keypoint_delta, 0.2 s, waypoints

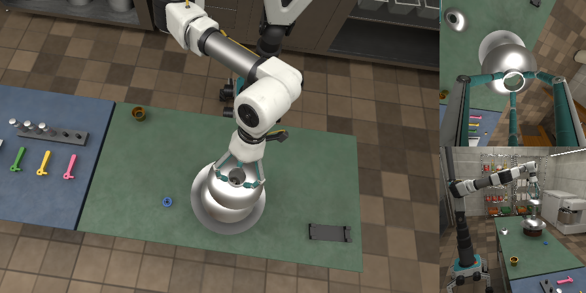R 80 703 181, -5 98 -19, -26 -20 -94, 48, tips 0 -29 198, 27 16 199, -26 16 199. Base. Camera 1105, 4 93 35, 100 -5 0

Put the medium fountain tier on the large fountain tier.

R500533501495498487503504515t500520495i471484490m529484490 B500500500
